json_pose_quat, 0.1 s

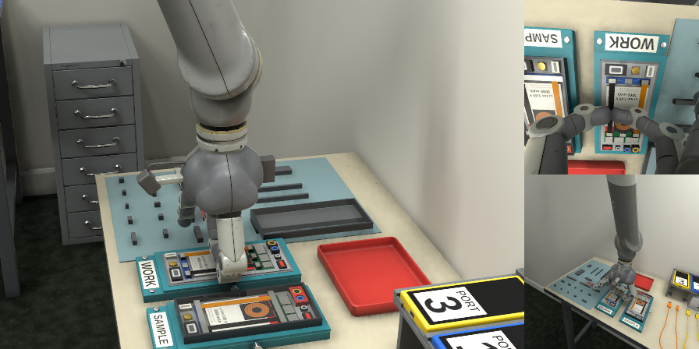R 470 -347 20, 1 1 -100, 19 98 2, 0, tips 0 -12 156, 30 121 160, 0 8 158, -30 122 160. Base. Camera 130 -1182 590, 38 81 -44, 91 -42 1
{"arm": {"position": [0.470, -0.347, 0.020], "rotation": [0.004, 0.096, 0.995, 0.007], "gripper": 0.000, "thumb": [0.000, -0.012, 0.156], "index": [0.030, 0.121, 0.160], "middle": [0.000, 0.008, 0.158], "ring": [-0.030, 0.122, 0.160]}, "base": [0.000, 0.000, 0.000]}

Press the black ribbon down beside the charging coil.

{"arm": {"position": [0.470, -0.347, 0.005], "rotation": [0.002, 0.096, 0.995, 0.008], "thumb": [0.000, -0.012, 0.157], "index": [0.030, 0.120, 0.160], "middle": [0.000, 0.007, 0.160], "ring": [-0.030, 0.122, 0.159]}}
